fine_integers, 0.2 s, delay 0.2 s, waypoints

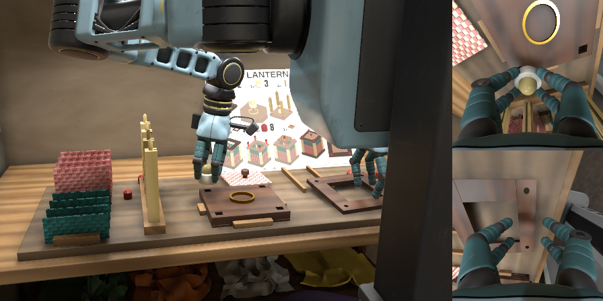R 350 -113 69, 2 0 -100, -98 -19 -2, 46, tips 19 -31 131, 19 31 131, -19 31 131, -19 -31 131. L 424 234 90, 4 13 -99, -96 30 0, 22, tips 19 19 130, 19 -19 130, -19 -19 130, -19 20 130. Base. Camera -502 333 414, 95 -14 -28, -15 -99 0
34979,-11325,6890,-24081,19933,-250,4553,1858,-3060,13088,1857,3112,13103,-1857,3114,13103,-1857,-3112,13103,42390,23401,9042,-17935,24334,1236,2226,1906,1935,12951,1857,-1911,12983,-1857,-1873,12975,-1857,1955,12982,0,0,0

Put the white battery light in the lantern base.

34981,-11342,6889,-24076,19931,-249,4575,1858,-3124,13094,1857,3145,13109,-1857,3147,13109,-1857,-3146,13109,38476,16614,8373,-16008,25548,1109,752,1807,1240,12757,1857,-461,12434,-1857,-474,12425,-1857,320,12387,-30,-9,2
